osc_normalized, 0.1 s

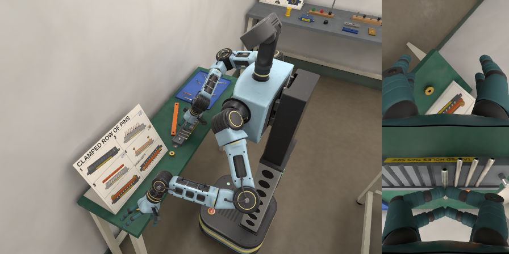R 402 24 57, 45 4 -89, -8 100 0, 0, tips 19 -7 110, 19 7 110, -19 5 109, -19 -6 109. L 240 600 83, 23 50 -84, 50 68 54, 112, tips 19 66 131, 19 -66 131, -19 -66 131, -19 66 131. Base. Camera -191 911 1134, 37 -59 -72, -85 -53 1

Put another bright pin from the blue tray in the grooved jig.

[0.003, -0.002, -0.060, 0.000, 0.000, 0.000, 1.00, 0.000, 0.000, 0.000, 0.000, 0.000, 0.000, 0.000, 0.000, 0.000, 0.000, 0.000, 0.000, 0.000, 0.000, 0.000, 0.000, 0.000, 0.000, -1.00, 0.000, 0.000, 0.000, 0.000, 0.000, 0.000, 0.000, 0.000, 0.000, 0.000, 0.000, 0.000, 0.000, 0.000, 0.000]
